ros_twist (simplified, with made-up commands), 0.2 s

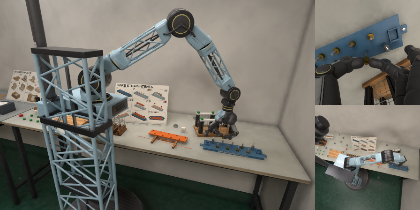R 381 -648 71, 1 -1 -100, 30 95 0, 9, tips 0 -20 158, 30 95 176, 0 13 160, -30 94 177. Base. Camera -694 -687 653, 85 38 -36, 41 -91 2

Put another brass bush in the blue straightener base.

twist: {linear: {x: -0.005, y: 0.002, z: -0.023}, angular: {x: 0.00, y: 0.00, z: 0.00}}
gripper: {position: 0.000}
thumb: {thumb_x: 0.000, thumb_y: 0.000, thumb_z: 0.000}
index: {index_x: 0.000, index_y: 0.000, index_z: 0.000}
middle: {middle_x: 0.000, middle_y: 0.000, middle_z: 0.000}
ring: {ring_x: 0.000, ring_y: 0.000, ring_z: 0.000}
cmd_vel: {linear: {x: 0.000, y: 0.000}, angular: {z: 0.00}}
